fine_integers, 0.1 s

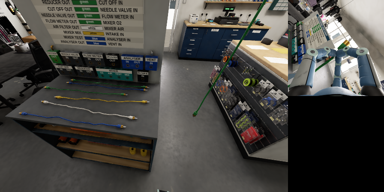R 450 31 663, 52 84 16, 68 -52 51, 0, tips 0 -6 134, 7 4 128, -4 10 135. Base. Head 12 44. Camera 64 227 543, 71 15 -69, 21 -98 0
44990,3110,66281,-13006,-12838,-20977,21,0,-570,13376,717,381,12849,-360,987,13456,0,0,0,2067,7655

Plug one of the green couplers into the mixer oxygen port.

44984,3111,66296,-13006,-12841,-20977,1480,0,1434,11576,-904,-575,11352,1866,-1108,10649,9,-3,0,2067,7655
